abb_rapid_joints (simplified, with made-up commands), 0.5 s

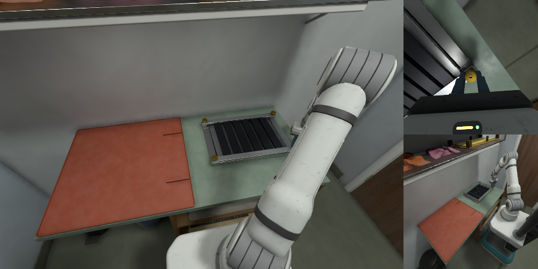R joints 46 39 98 0 43 169, 445 -405 873, 0 0 -100, -58 -82 0, 25. Torso joints 488. Base. Camera 2 135 1519, 67 -13 -73, -19 -98 0
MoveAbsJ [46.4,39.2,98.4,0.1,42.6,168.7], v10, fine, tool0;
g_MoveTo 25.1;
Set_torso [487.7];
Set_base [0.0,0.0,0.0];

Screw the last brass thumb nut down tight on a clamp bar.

MoveAbsJ [46.4,39.2,98.4,0.1,42.6,170.0], v10, fine, tool0;
g_MoveTo 40.1;
Set_base [0.1,0.0,0.0];
